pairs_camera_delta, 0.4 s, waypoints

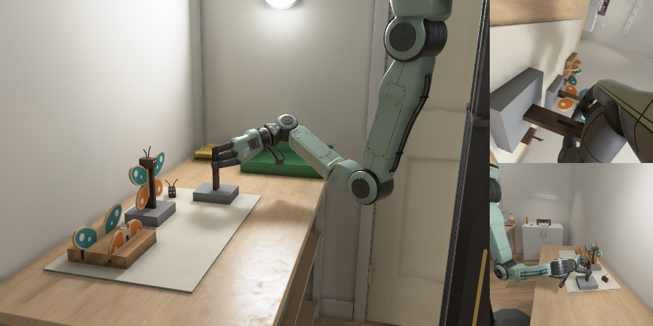R -98 0 1459, -90 29 32, -26 23 -94, 13, tips 22 35 129, 23 79 131, 8 54 75, -14 51 67. Base. Camera 521, 0 -96 -27

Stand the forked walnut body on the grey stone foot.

position x=+1 y=+4 z=+1 rotation rx=+0.5 ry=+0.8 rz=+0.3 grip=+2 thumb thumb_x=+0 thumb_y=-2 thumb_z=+0 index index_x=+0 index_y=+2 index_z=+0 middle middle_x=+0 middle_y=+0 middle_z=+1 ring ring_x=+0 ring_y=-1 ring_z=+1
